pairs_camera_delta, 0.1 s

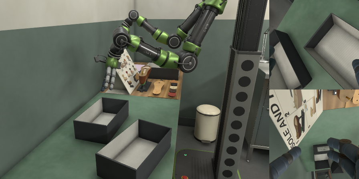R -86 -308 1497, -5 99 -9, 97 2 -25, 43, tips 0 -31 146, 12 30 146, -12 29 147. L -132 -9 954, -22 96 -15, -32 7 95, 126, tips 0 75 145, 12 -74 146, -12 -74 147. Base. Camera 552, 0 -94 -34

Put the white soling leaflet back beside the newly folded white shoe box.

R: position x=-1 y=+0 z=+0 rotation rx=+0.1 ry=+0.0 rz=-0.1 thumb thumb_x=+0 thumb_y=+0 thumb_z=+0 index index_x=+0 index_y=+0 index_z=+1 middle middle_x=+0 middle_y=+0 middle_z=+1 | L: position x=+0 y=+0 z=+0 rotation rx=-0.1 ry=+0.0 rz=+0.0 thumb thumb_x=+0 thumb_y=+0 thumb_z=+0 middle middle_x=+0 middle_y=+0 middle_z=+0 | base forward=-1 left=-51 turn_left=+0.0
